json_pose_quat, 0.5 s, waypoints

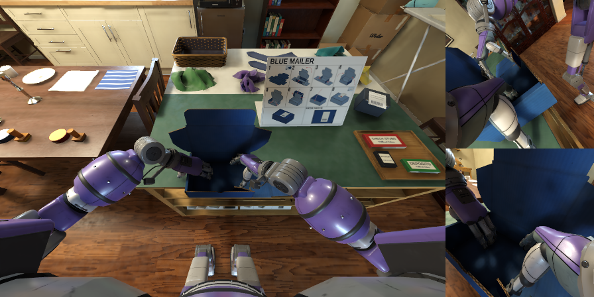R 323 -56 48, -10 36 -93, 97 25 -1, 86, tips 14 -1 125, 21 101 126, 4 99 125, -13 100 121. L 328 113 18, 8 4 -100, -1 100 4, 96, tips 15 12 123, 21 -106 124, 4 -107 125, -12 -107 121. Base. Head 0 57. Camera 100 0 577, 54 0 -84, 0 -100 0
{"right": {"position": [0.323, -0.056, 0.048], "rotation": [0.152, -0.603, -0.774, -0.115], "gripper": 0.086, "thumb": [0.014, -0.001, 0.125], "index": [0.021, 0.101, 0.126], "middle": [0.004, 0.099, 0.125], "ring": [-0.013, 0.100, 0.121]}, "left": {"position": [0.328, 0.113, 0.018], "rotation": [0.041, -0.002, 0.999, 0.021], "gripper": 0.096, "thumb": [0.015, 0.012, 0.123], "index": [0.021, -0.106, 0.124], "middle": [0.004, -0.107, 0.125], "ring": [-0.012, -0.107, 0.121]}, "base": [0.000, 0.000, 0.000], "head": [0.000, 0.999]}

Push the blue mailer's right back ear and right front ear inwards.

{"right": {"position": [0.324, -0.056, 0.047], "rotation": [0.153, -0.604, -0.774, -0.115], "gripper": 0.087, "thumb": [0.015, 0.000, 0.125], "index": [0.021, 0.100, 0.126]}, "left": {"position": [0.327, 0.114, 0.009], "rotation": [0.034, -0.004, 0.999, 0.042], "middle": [0.002, -0.112, 0.125]}}
